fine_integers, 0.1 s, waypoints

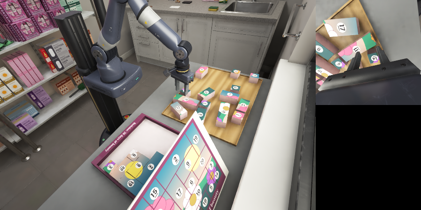R 511 69 81, -1 -3 -100, -97 23 1, 48. Base. Camera 843 -542 653, -46 55 -69, 82 56 -10
51105,6874,8093,19320,-24455,198,4807,0,0,0

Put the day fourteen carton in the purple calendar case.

51063,10643,7506,19321,-24537,113,4807,-6,-10,4
